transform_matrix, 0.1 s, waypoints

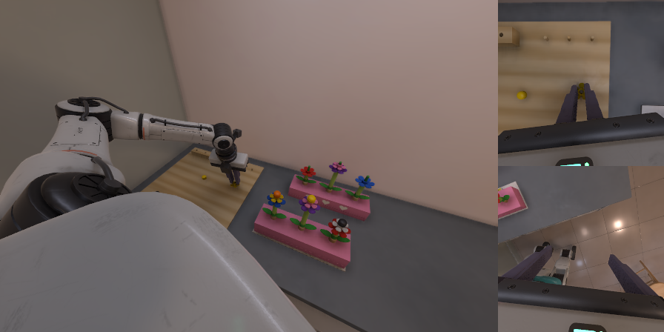R 366 -246 339, 0 0 -100, 0 -100 0, 128. L 406 508 41, 23 16 -96, 58 -82 1, 16. Base. Head 51 40. Camera 124 67 551, 48 60 -64, 78 -63 0
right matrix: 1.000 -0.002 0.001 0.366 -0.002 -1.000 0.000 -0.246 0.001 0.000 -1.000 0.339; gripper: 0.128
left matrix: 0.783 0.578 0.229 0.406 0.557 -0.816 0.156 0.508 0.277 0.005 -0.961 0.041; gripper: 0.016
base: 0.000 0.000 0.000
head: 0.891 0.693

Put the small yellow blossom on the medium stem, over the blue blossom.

right matrix: 1.000 -0.002 0.001 0.365 -0.002 -1.000 0.000 -0.246 0.001 0.000 -1.000 0.339
left matrix: 0.784 0.577 0.229 0.423 0.556 -0.817 0.156 0.482 0.277 0.005 -0.961 0.093; gripper: 0.010
base: 0.000 0.000 0.001
head: 0.883 0.694
